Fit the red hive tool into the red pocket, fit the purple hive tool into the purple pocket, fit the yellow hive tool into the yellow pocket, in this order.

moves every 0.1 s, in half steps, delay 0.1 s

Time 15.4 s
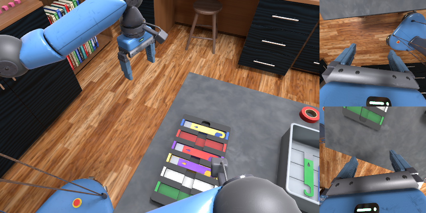C551 R518610260500600500598500517094e443576244 L479609379502600500435502424094e406572350

hold
R500504500 L500504500
R500518500e500518500 L500518500e500518500
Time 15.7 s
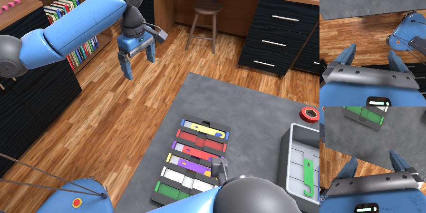C551 R518610260500600500598500517094e443576244 L479609379502600500435502424094e406572350

R500536500e500536500 L499536498e500536500
R500546500e497544500 L500546500e499544498
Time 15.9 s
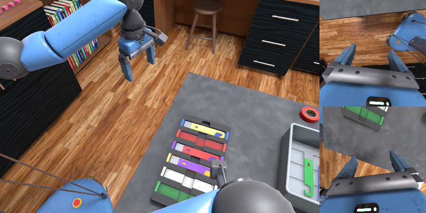C551 R517613260500600500598500517094e443578244 L479612379502600500435502424094e406573350

R500548500e497542500 L501548502e497542500
R500544500e497540500 L500544500e499540498
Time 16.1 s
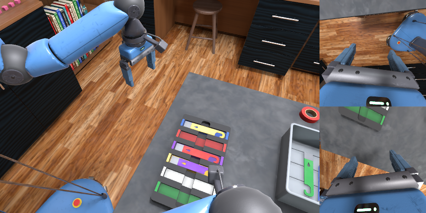C551 R518618260500600500598500517094e443583244 L479618379502600500435502424094e406578349

R500534500e500538500 L499534498e500540500
R500520500e504534502 L499520498e503534500
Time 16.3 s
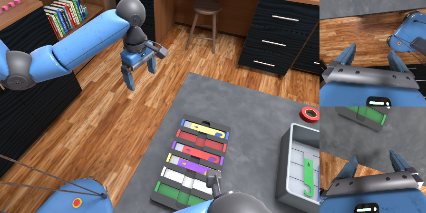C551 R518623260500600500598500517094e443587244 L479623379502600500435502424094e406582349

hold
hold
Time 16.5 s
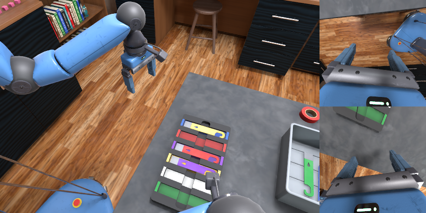C551 R518625260500600500598500517094e443591244 L479624379502600500435502424094e406586350

hold
R497500500 L498500501
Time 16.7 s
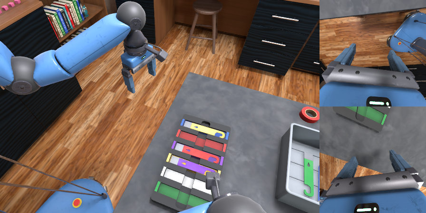C551 R518625260500600500598500517094e444591244 L479624379502600500435502424094e406587350

hold
L502500496497498497500
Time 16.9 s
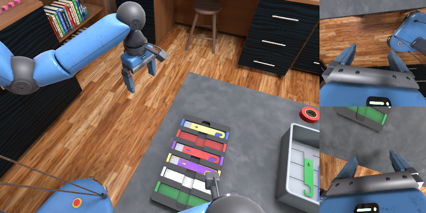C551 R517624260500600500598500517094e443591244 L479624379502600500435502424094e406587350

L511498488494496489500
L521496478489494480500
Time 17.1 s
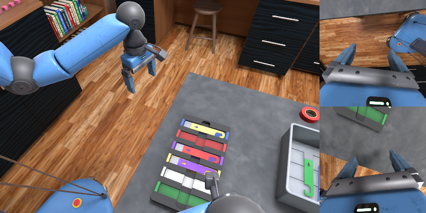C551 R517625260500600500598500517094e443591244 L479624379504600499436502424094e406587350

L531494465484492474500
L542492450482490471500
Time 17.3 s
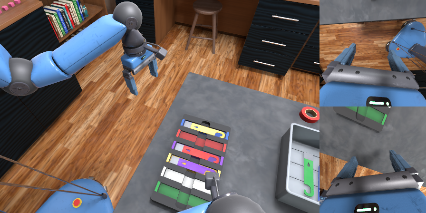C551 R517625260500600500598500517094e443591244 L482624376513599494438503422094e404587349

L552494437480488469500
L560496428480488469460
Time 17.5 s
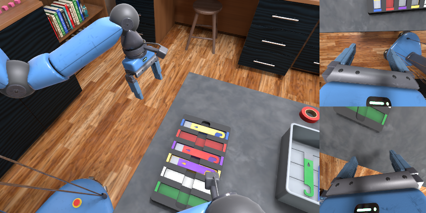C551 R517624260500600500598500517094e443591244 L487623370524596488442504419094e402588348

L567498420480490469460
L568504419482490468460
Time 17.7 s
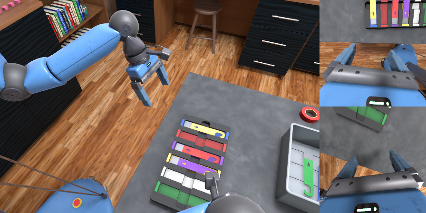C551 R517624260500600500598500517094e443591244 L494623361535592482446505416094e401589346

L567506420482490468500
L567510420480488469500
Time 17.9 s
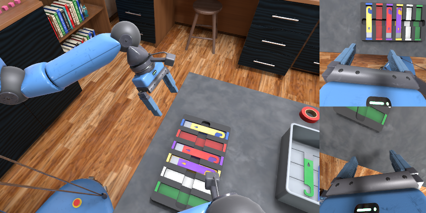C551 R517625260500600500598500517094e443591244 L502623352547586478450505414094e399590344

L565514422479488468460
L564518423481490467460
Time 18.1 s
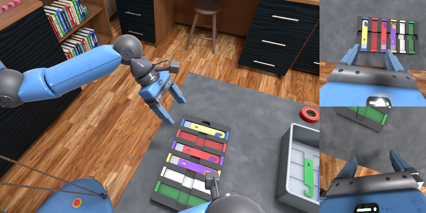C551 R517625260500600500598500517094e443591244 L509624343557578474454503411068e398590342

L562522424482490468472
L556526432483490473500
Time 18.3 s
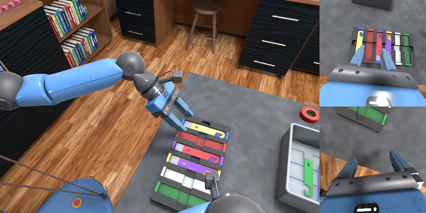C551 R517624260500600500598500517094e443591244 L516627335567568471458502409040e398591340

L546530445488492479500
L534530460494496487500
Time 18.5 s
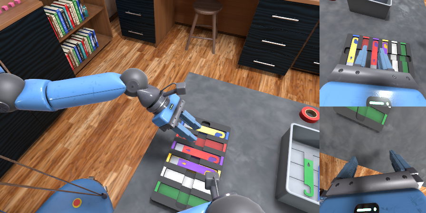C551 R517625260500600500598500517094e443591244 L522630328574560469461500408033e398591338

L520528474498498494500
L510522487
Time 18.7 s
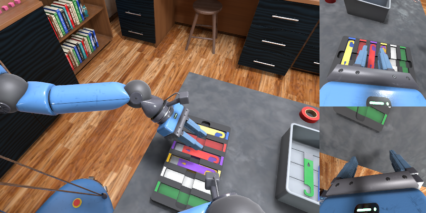C551 R517625260500600500598500517094e443591244 L525633324576557469463500407033e400590337

L503514495
L502508499
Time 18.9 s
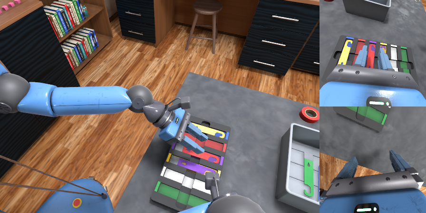C551 R517625260500600500598500517094e443591244 L526635323577557470463500407033e402590337

hold
hold
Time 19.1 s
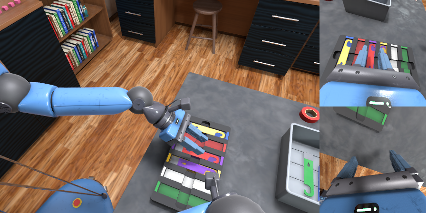C551 R517625260500600500598500517094e443591244 L526636323577557470463500407033e402589337

L500500500
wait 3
L499504498
L497512497
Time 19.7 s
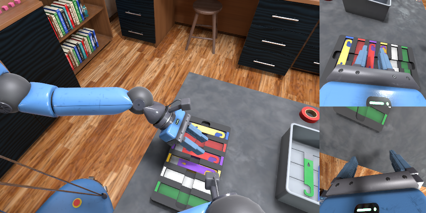C551 R517625260500600500598500517094e443591244 L526636323577557470463500407033e402589337

L499524498
L500532500
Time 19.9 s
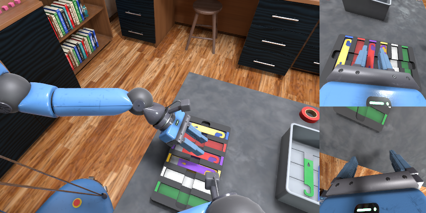C551 R517625260500600500598500517094e443591244 L526638322577557469463500407033e402589337

L500534500
L498532501
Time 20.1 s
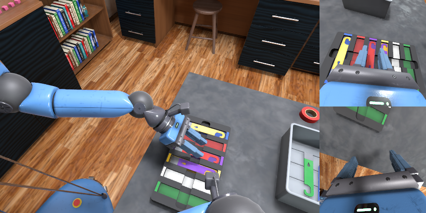C551 R517625260500600500598500517094e443591244 L526641322577557469463500407033e403589337

L498524501
L500516500
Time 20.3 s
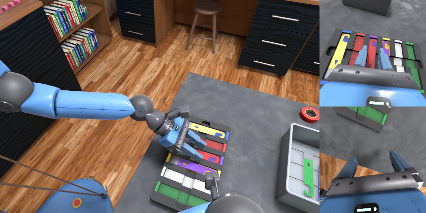C551 R517625260500600500598500517094e443591244 L526645322577557469463500407033e404589337

L500508500
L499506498
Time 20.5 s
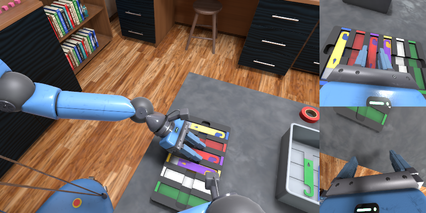C551 R517625260500600500598500517094e443591244 L526647322577557470463500407033e405588337

hold
hold
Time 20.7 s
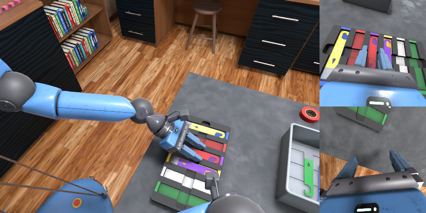C551 R517625260500600500598500517094e443591244 L526648322577557469463500407033e405588337

L500498500499500498481
hold
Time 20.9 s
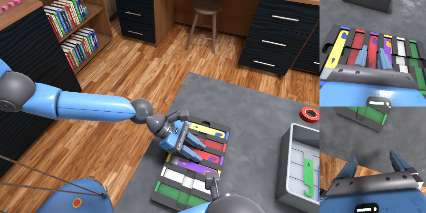C551 R517625260500600500598500517094e443591244 L526648322577557470463500407033e405588337

L498500501500500500500
hold
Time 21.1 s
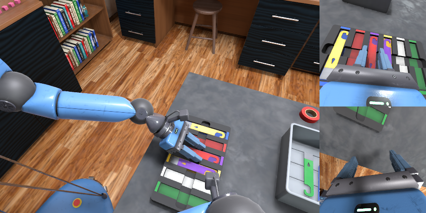C551 R517625260500600500598500517094e443591244 L526648322577556469463500407031e405588337

hold
hold
